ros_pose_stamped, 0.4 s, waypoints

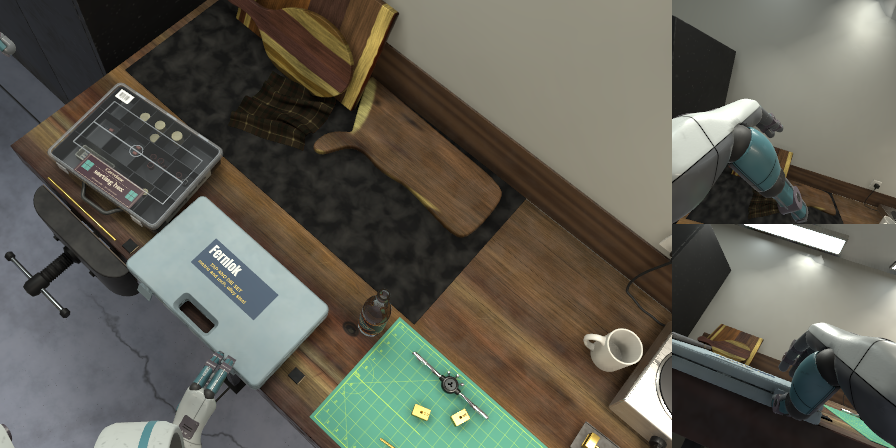R 291 -249 51, 78 -36 -51, 37 -37 85, 42, tips 21 27 153, 30 89 154, 6 89 154. L 700 -23 703, -14 -83 -54, -90 33 -27, 119, tips 21 14 152, 30 -130 154, 6 -130 154. Camera 9 -388 1476, 39 -8 -92, -5 -100 7
right_pose: {position: {x: 0.2914, y: -0.2488, z: 0.0514}, orientation: {x: 0.771, y: 0.398, z: 0.304, w: 0.393}}
right_gripper: {position: 0.0417}
right_thumb: {thumb_x: 0.0214, thumb_y: 0.0272, thumb_z: 0.1530}
right_index: {index_x: 0.0302, index_y: 0.0894, index_z: 0.1544}
right_middle: {middle_x: 0.0056, middle_y: 0.0893, middle_z: 0.1545}
left_pose: {position: {x: 0.6995, y: -0.0229, z: 0.7026}, orientation: {x: 0.446, y: -0.755, z: 0.365, w: 0.312}}
left_gripper: {position: 0.1190}
left_thumb: {thumb_x: 0.0214, thumb_y: 0.0136, thumb_z: 0.1519}
left_index: {index_x: 0.0299, index_y: -0.1296, index_z: 0.1536}
left_middle: {middle_x: 0.0058, middle_y: -0.1301, middle_z: 0.1545}

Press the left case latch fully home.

right_pose: {position: {x: 0.3959, y: -0.1260, z: 0.0508}, orientation: {x: 0.770, y: 0.398, z: 0.305, w: 0.393}}
right_gripper: {position: 0.0414}
right_thumb: {thumb_x: 0.0213, thumb_y: 0.0273, thumb_z: 0.1528}
right_index: {index_x: 0.0302, index_y: 0.0896, index_z: 0.1544}
right_middle: {middle_x: 0.0056, middle_y: 0.0900, middle_z: 0.1541}
left_pose: {position: {x: 0.6988, y: -0.0221, z: 0.7032}, orientation: {x: 0.446, y: -0.755, z: 0.366, w: 0.312}}
